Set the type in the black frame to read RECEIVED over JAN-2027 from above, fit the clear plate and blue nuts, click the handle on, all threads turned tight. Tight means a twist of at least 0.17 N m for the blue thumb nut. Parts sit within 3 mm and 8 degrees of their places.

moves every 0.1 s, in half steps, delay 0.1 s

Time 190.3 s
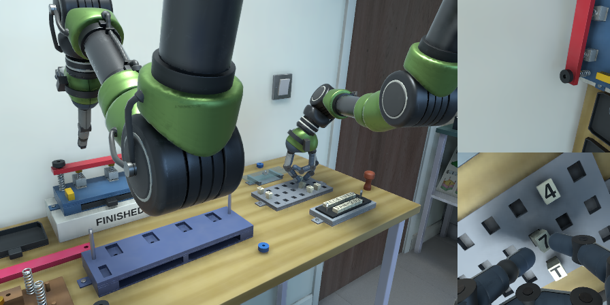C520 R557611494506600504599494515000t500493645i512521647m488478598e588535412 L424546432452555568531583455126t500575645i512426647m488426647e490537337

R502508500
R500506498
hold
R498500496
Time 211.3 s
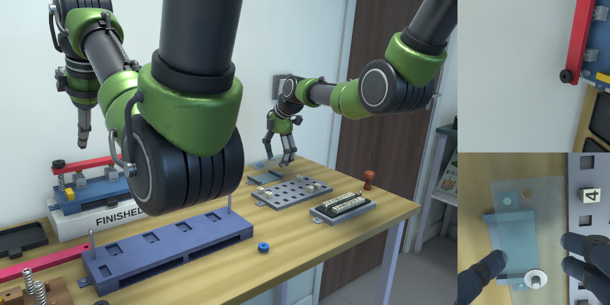C520 R543603513500600500557500418044t500469645i512531646m488531646e582532418 L424547432452555568531583455126t500575645i512426647m488426647e490537337

R595498397
R601498391
R603498389
R599498391
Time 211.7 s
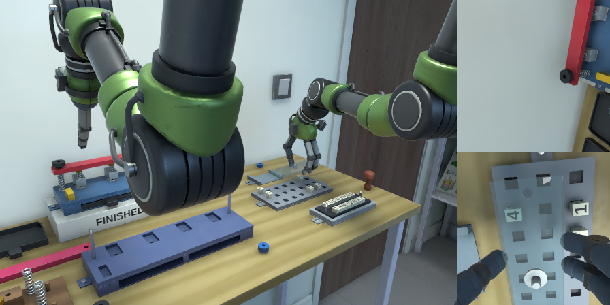C520 R559603498500600500557500418044t500469645i512531646m488531646e590538399 L424546432452555568531583455126t500575645i512426647m488426647e490537337

R597500395
R589500402
R580500412
R565506427
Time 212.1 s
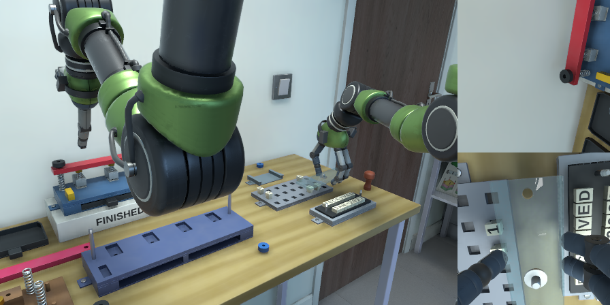C520 R575603480500600500558500418044t500469645i512531646m488531646e594540380 L424546432452555568531583455126t500575645i512426647m488426647e490537337

R551514444
R534522462
R519526479
hold
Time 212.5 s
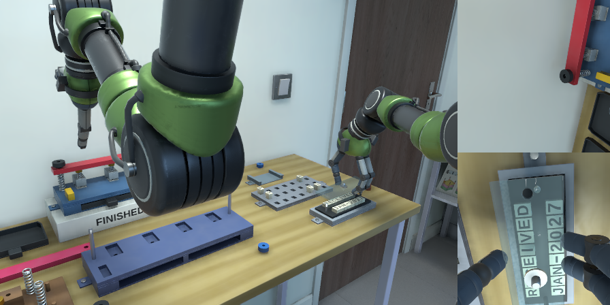C520 R584605470500600500558500418044t500469645i512531646m488531646e594539370 L424546432452555568531583455126t500575645i512426647m488426647e490537338

R504510498
hold
hold
hold
